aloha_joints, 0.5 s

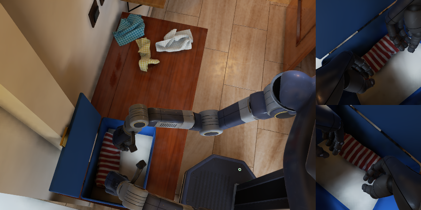R joints -14 41 -3 70 11 -90 9, 556 -20 100, -33 12 -94, 92 25 -29, 6, tips 15 36 125, 21 57 125, 4 58 125, -12 58 122, -27 60 110. L joints -9 28 5 88 9 -84 1, 549 106 99, -13 -17 -98, -98 15 10, 6, tips 15 -36 125, 21 -57 125, 4 -58 125, -13 -58 121, -27 -60 109. Torso joints 620. Base. Camera 401 215 1233, 7 -37 -93, -97 -23 2
[-0.153, 0.481, 0.081, 1.530, 0.161, -1.468, 0.017, 0.06, 0.015, -0.036, 0.125, 0.021, -0.057, 0.125, 0.004, -0.058, 0.125, -0.013, -0.058, 0.121, -0.027, -0.060, 0.109, -0.240, 0.717, -0.052, 1.215, 0.190, -1.564, 0.150, 0.07, 0.015, 0.036, 0.125, 0.021, 0.057, 0.125, 0.004, 0.058, 0.125, -0.012, 0.058, 0.122, -0.027, 0.060, 0.110, 0.620, 0.000, 0.000, 0.000]

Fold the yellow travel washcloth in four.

[-0.153, 0.494, 0.081, 1.569, 0.159, -1.496, 0.029, 0.07, 0.015, -0.036, 0.125, 0.021, -0.057, 0.126, 0.004, -0.058, 0.125, -0.013, -0.058, 0.122, -0.027, -0.060, 0.109, -0.240, 0.711, -0.053, 1.275, 0.185, -1.580, 0.158, 0.07, 0.015, 0.036, 0.124, 0.021, 0.057, 0.125, 0.004, 0.057, 0.126, -0.012, 0.058, 0.122, -0.027, 0.060, 0.110, 0.620, 0.000, 0.000, 0.000]
